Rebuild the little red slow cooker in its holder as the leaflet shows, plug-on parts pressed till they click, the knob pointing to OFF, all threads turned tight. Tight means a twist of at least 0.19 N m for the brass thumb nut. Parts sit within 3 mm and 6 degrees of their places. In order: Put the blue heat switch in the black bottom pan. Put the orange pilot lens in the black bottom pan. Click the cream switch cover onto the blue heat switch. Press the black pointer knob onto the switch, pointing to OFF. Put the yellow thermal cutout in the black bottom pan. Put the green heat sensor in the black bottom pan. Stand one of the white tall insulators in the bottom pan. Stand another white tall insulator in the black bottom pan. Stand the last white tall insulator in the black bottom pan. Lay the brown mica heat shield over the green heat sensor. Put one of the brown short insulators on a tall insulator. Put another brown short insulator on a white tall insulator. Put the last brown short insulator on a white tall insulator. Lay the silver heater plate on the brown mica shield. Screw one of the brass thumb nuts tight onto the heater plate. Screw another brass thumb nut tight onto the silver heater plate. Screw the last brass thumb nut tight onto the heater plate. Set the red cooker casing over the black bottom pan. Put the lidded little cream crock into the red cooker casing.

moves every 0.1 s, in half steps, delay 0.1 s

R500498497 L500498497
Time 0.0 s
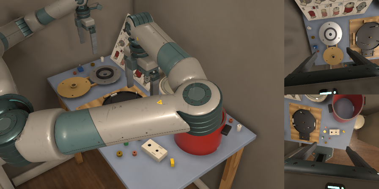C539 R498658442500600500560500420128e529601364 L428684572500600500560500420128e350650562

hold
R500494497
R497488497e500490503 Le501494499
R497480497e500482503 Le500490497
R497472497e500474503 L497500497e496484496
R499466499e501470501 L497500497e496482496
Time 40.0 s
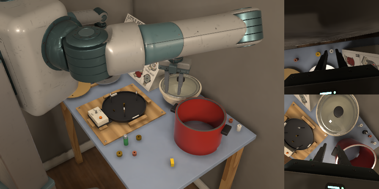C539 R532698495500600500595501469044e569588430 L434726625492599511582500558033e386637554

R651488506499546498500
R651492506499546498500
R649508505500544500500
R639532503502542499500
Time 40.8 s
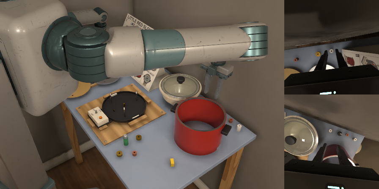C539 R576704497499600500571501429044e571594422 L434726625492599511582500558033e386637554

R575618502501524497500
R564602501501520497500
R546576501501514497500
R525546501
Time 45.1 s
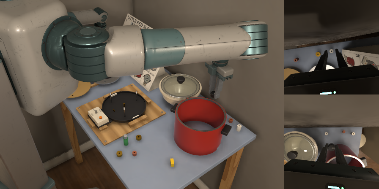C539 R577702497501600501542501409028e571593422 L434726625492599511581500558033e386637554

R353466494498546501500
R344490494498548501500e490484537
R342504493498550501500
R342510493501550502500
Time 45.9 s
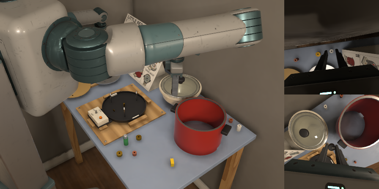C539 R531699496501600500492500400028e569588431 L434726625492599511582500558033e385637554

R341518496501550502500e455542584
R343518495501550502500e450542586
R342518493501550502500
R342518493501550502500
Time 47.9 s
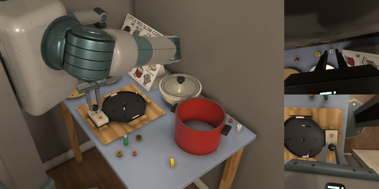C539 R442720494500600500412500452028e521630473 L434726625492599511582500558033e386637554

hold
R503502496
R503506496499500498500
R503510496
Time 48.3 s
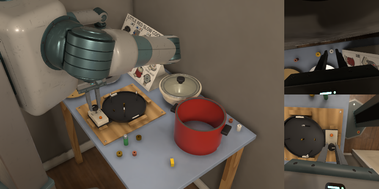C539 R442720494500600500412500452028e521630474 L434726625492599511582500558033e386637554

R503512496
R501514497
R501514497
R501516497
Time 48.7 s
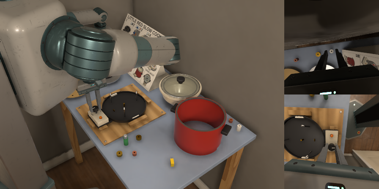C539 R442722494501600500412500452028e520631473 L434726625492599511582500558033e386637554

R501522497
R501526497
R501530497e497512495
R501498497e502498499
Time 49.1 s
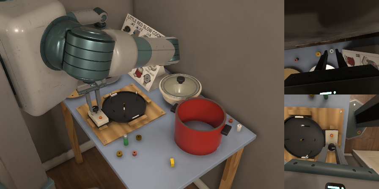C539 R442722494501600500412501452029e520631473 L434726625492599511582500558033e386637554

hold
hold
R502494495
hold
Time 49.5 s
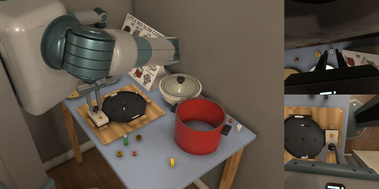C539 R442722494501600500412500452028e520632473 L434726625492599511582500558033e386637554

hold
hold
R501502497
R501504497
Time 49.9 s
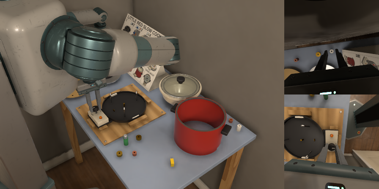C539 R442722494501600500412501452028e520631473 L434726625492599511582500558033e386637554

R500506496
R500506496
hold
hold
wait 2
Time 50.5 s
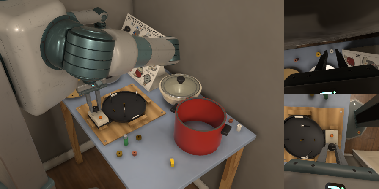C539 R442723494501600500412501452028e520632473 L434726625492599511582500558033e386637554

R503506496
R502504495
R501504493
R499504494
hold
R498504496
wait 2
R501506497
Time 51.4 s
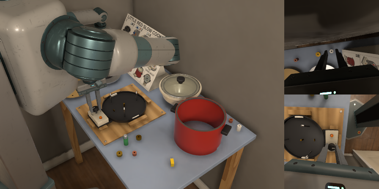C539 R442723494501600500412501452028e520632473 L434726625492599511582500558033e386637554

R501504497
hold
R504504498
R503504496
R502502495
R502500495
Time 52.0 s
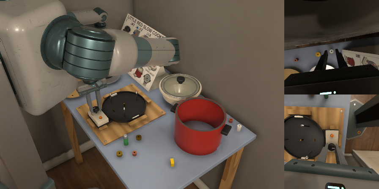C539 R442723494501600500412500452028e520632473 L434726625492599511582500558033e386637554

R500502496
R500506496
R500510496500500500500
R500512496
hold
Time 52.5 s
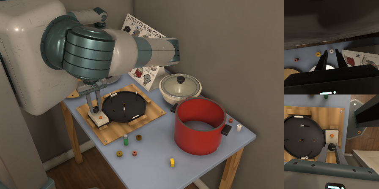C539 R442723494501600500412501452028e520632473 L434726625492599511582500558033e386637554

R501514497
R501514497500500500500
R501516497
hold
R501518497500502500500
R503518496
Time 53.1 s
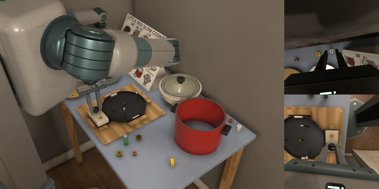C539 R442724494501600500412501453028e520632473 L434726625492599511582500558033e386637554

hold
R503518496499500498500
R503518496499502498500
hold
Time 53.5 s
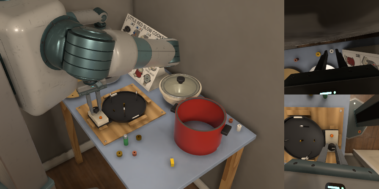C539 R442724494501600501411501454028e520633472 L434726625492599511582500558033e386637554

hold
R503516496
R504510495
R502508495
R500506496
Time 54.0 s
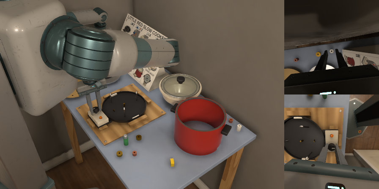C539 R442724494501600500411501455028e520633473 L434726625492599511582500558033e386637554

R501504497499500498500
hold
R502504499
R504504498
hold
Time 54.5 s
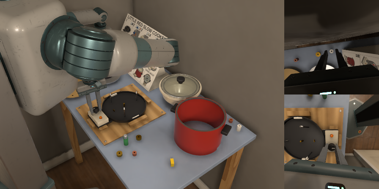C539 R442724494502600500411501455028e519633473 L434726625492599511582500558033e386637554

R505504497
hold
R504504495
hold
R505504493
R504506494
R501506493
hold
